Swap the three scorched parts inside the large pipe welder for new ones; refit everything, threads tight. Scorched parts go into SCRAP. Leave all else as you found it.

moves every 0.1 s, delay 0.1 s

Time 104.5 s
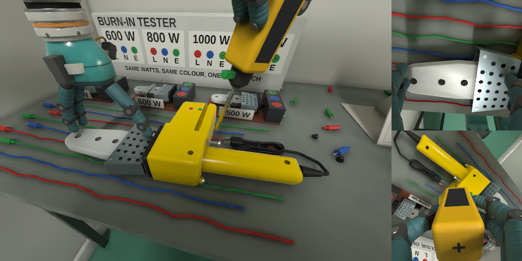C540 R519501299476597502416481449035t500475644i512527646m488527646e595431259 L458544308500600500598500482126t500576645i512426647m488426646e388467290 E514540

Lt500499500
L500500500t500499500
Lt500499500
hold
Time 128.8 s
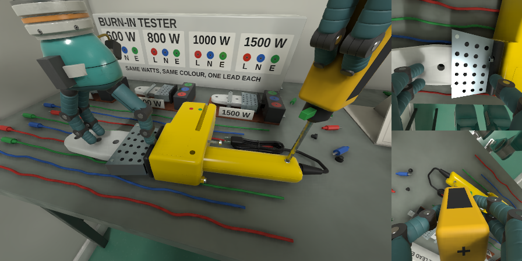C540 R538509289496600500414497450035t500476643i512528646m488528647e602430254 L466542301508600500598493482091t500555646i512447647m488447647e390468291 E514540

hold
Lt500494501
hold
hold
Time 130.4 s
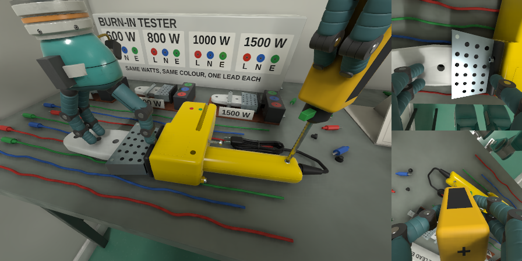C540 R538509289496600500414497449035t500476643i512528646m488528647e602430254 L466542301508600500598492482091t500555645i512447647m488447647e390468291 E514540

R502515500
hold
hold
hold
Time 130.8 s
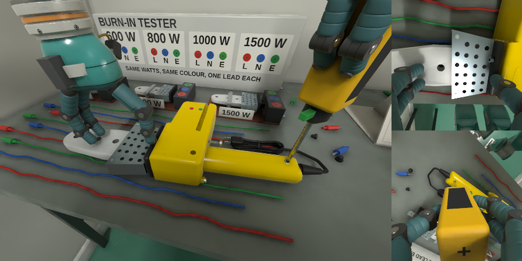C540 R538509289496600500414497449035t500476643i512528646m488528647e602430254 L466542301508600500598492482091t500555645i512447647m488447647e390468291 E514540

hold
R501515500 Lt500491502
hold
R502515500
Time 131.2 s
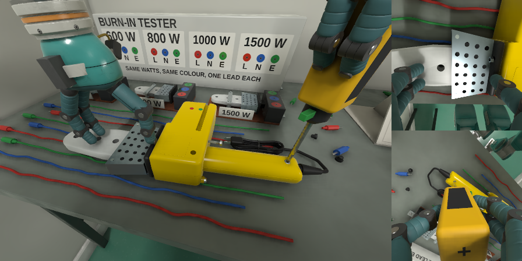C540 R537509289496600500414497449035t500476643i512528646m488528647e602430254 L466542301508600500598492482091t500555645i512447647m488447647e390468291 E514540

hold
hold
R502516499
hold
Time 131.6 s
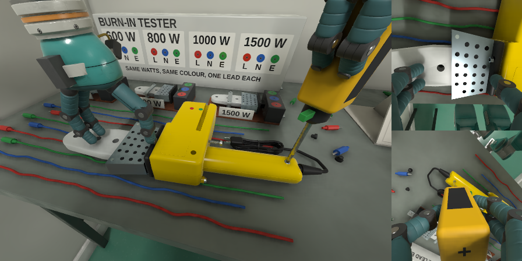C540 R537510289496600500414497449035t500476643i512528646m488528647e602430254 L466542301508600500598492482091t500555645i512447647m488447647e390468291 E514540

R502516500
Lt500490502
hold
hold
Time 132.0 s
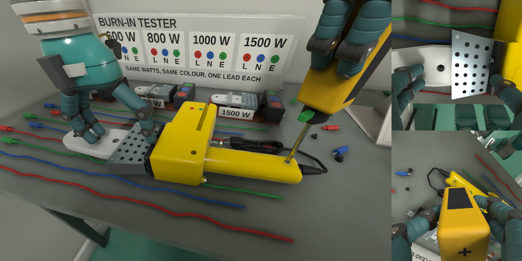C540 R537510290496600500414497449035t500477643i512528646m488528647e602430254 L466542301508600500598492482091t500555645i512447647m488447647e390468291 E514540

hold
R502517499
hold
Lt500489502
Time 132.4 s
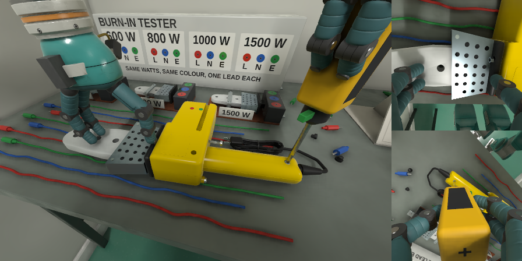C540 R537510289496600500414497449035t500477643i512528646m488528647e602430254 L466542301508600500598492482091t500556645i512447647m488447647e390468291 E514540

R503516500
hold
hold
hold
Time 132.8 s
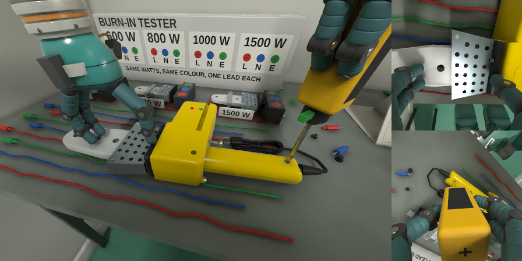C540 R537510289496600500414497449035t500477643i512529646m488528647e602431254 L466542301508600500598492482091t500555645i512447647m488447647e390468291 E514540

R502514500
R502512500
R502510500
R502508500 Lt500489502
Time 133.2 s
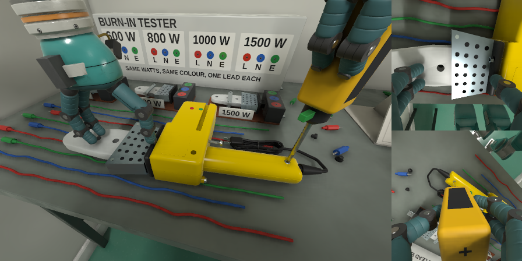C540 R537509289496600500414497449035t500477643i512529646m488528647e602430254 L466542301508600500598492482091t500555646i512447647m488447647e390468291 E514540

R502507500
R502507500
hold
R500507501
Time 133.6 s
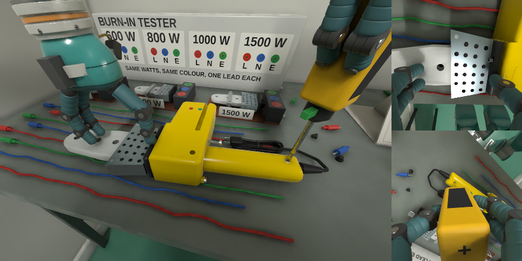C540 R538508289496600499414496450035t500477643i512528646m488528647e602430253 L466542301507600500598493482090t500554646i512447647m488447647e390468291 E514540

hold
hold
R501507501
R501506501
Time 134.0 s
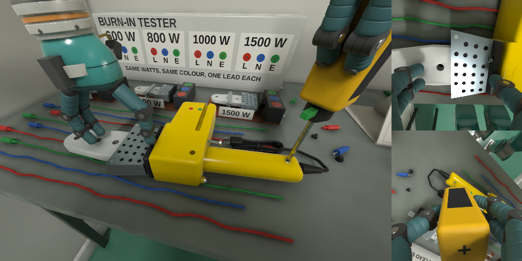C540 R538509289496600500414496449035t500477643i512528646m488528647e602430253 L466542301507600500598493482090t500554646i512447647m488447647e390468291 E514540

R501504501
R501502501
Lt500491502
hold
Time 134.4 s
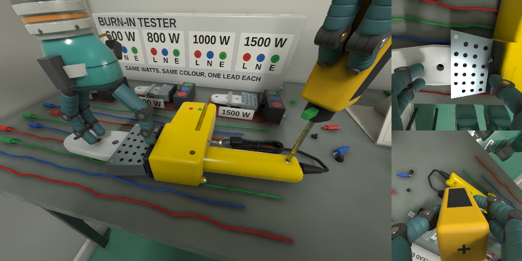C540 R538508289496600499414496450035t500476643i512528646m488528647e602430253 L466542300507600500598493482090t500554646i512447647m488447647e390468291 E514540

hold
Lt500492501
hold
hold
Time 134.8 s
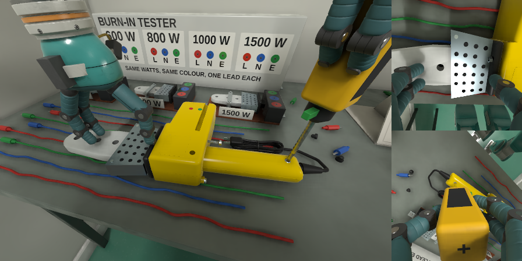C540 R538508289496600499414496449035t500476643i512528646m488528647e602430253 L466542300507600500598493482090t500554645i512447647m488447647e390468291 E514540

R500498502
R501492502
R501484502 Lt500493502
R503480500e500488492
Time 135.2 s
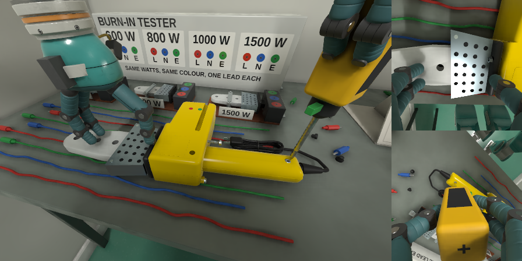C540 R538503289496600499414496449035t500476643i512528646m488528647e602428252 L466542300507600500598493482090t500554645i512447647m488447647e390468291 E514540

R515479499500502500500
R530480497500504500500
R543482494499505500500
R549482493499506500500
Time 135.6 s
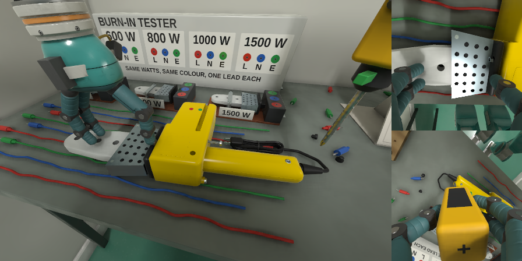C540 R553495286496600499411496455035t500476643i512528646m488528647e610425241 L466543300507600500598493482090t500555645i512447647m488447647e390468291 E514540

R551482493500506500500
R551482493500506500500
R552484493499506500500
R552486493499506499500e515503465
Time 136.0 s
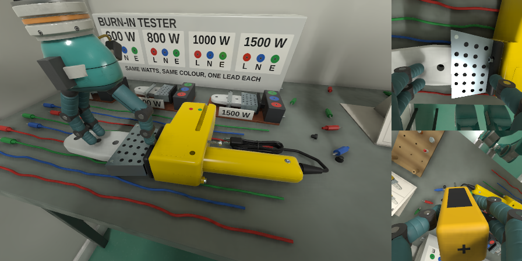C540 R573488283496600500408496462035t500476643i512528646m488528647e620427224 L466543300507600500598493482090t500555645i512447647m488447647e390468291 E514540

R553489493499508499500e512504468
R553491493500509500500e511507469
R554496493500510500500e510509472
R554499493499510499500e508509475
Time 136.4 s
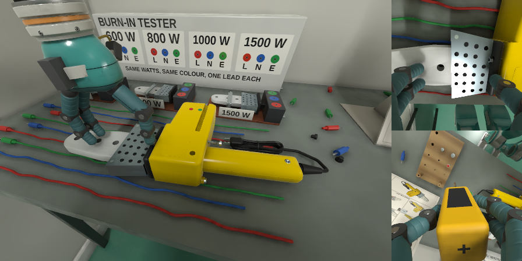C540 R596484279495600500403496475035t500476643i512528646m488528647e625430210 L466543300507600500598493482090t500555645i512447647m488447647e390469291 E514540

R554500492499510499500e506508478
R554501492499510500500e505508481
R554500493500510500500e503506484 Lt500493503
R554500493500509499500
